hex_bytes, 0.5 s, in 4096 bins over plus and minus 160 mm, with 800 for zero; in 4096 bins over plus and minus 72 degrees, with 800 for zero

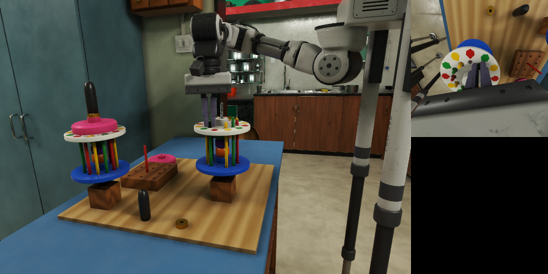R 6 132 665, 0 100 0, -100 0 6, 7. Base. Camera 1172, -1 25 97, 100 4 0

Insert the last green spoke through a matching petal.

800800800800800800D98800800800
